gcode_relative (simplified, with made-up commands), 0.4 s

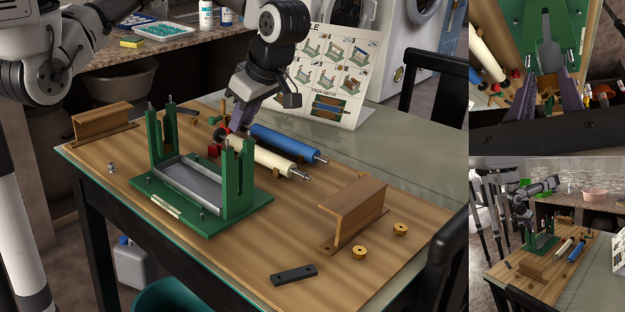R 543 -188 239, 1 43 -90, -99 -9 -5, 27. Base. Camera -7 -757 609, 59 64 -49, 73 -68 0

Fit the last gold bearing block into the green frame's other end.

G91 G1 X-0.2 Y-13.4 Z-19.6 A0.8 B2.0 C-4.0 S0.0
